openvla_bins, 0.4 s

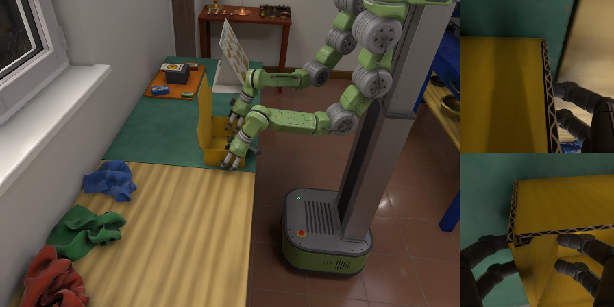R 0 -111 1497, -42 75 51, -8 53 -85, 45, tips 18 -30 133, 18 31 133, -18 29 133, -18 -29 133. L -20 44 1344, -48 67 57, -9 61 -79, 5, tips 19 11 128, 18 -10 127, -18 -10 128, -18 12 129. Base. Camera 877, 2 -78 -62

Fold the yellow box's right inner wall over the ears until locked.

128 129 129 131 128 129 78 128 131 126 128 125 125 128 125 126 128 131 126 127 125 125 127 128 126 0 128 128 128 128 128 128 128 128 128 128 128 128 128 128 128
